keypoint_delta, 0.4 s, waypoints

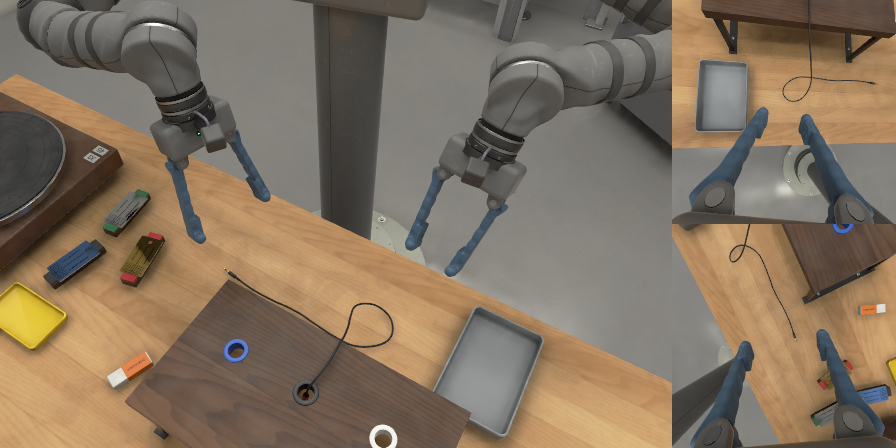R -158 611 502, 21 95 -24, -74 -1 -68, 100. L 138 624 439, -34 87 -35, -77 -5 63, 50. Camera 758, 0 79 62, 100 0 0

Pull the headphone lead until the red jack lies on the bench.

R486505538514500520485502490 L484568515461467497435458471
